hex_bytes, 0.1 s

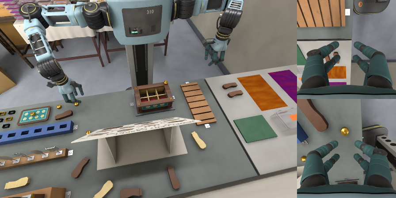R -395 624 444, 10 100 1, 1 -1 100, 36, tips 19 -26 131, 19 26 131, -19 26 131, -19 -26 131. L 343 510 611, 0 100 -1, -16 1 99, 32, tips 19 24 131, 19 -25 132, -19 -23 131, -19 24 131. Base. Camera 691, 0 82 57, 100 1 0

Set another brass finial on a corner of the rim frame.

8177FA834800800800ACC800800800800800800800800800800800800800800800800800800B56800800800800800800800800800800800800800800800
